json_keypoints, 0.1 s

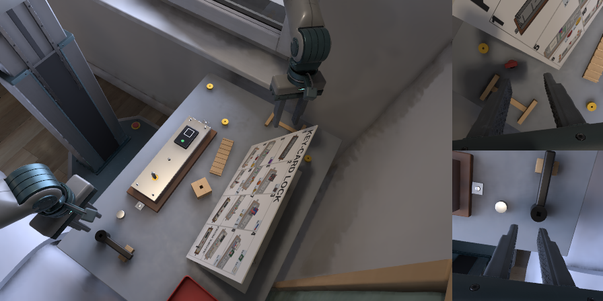R 349 -287 109, -1 0 -100, 2 -100 0, 30. L 648 236 168, 7 -9 -99, -74 -68 1, 49. Base. Camera 704 -259 852, -20 41 -89, 85 52 5
{"right": {"points": [349.2, -287.2, 229.2, 348.1, -262.1, 109.2, 348.9, -312.1, 109.2]}, "left": {"points": [638.6, 247.4, 287.4, 622.2, 213.0, 168.5, 672.9, 259.5, 168.0]}, "base": [0.0, 0.0, 0.000]}

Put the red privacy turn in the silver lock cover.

{"right": {"points": [349.4, -287.3, 229.4, 348.3, -262.2, 109.4, 349.1, -312.1, 109.3]}, "left": {"points": [655.6, 265.3, 243.0, 648.0, 225.1, 125.0, 695.3, 275.1, 125.0]}, "base": [0.1, 0.0, 0.000]}
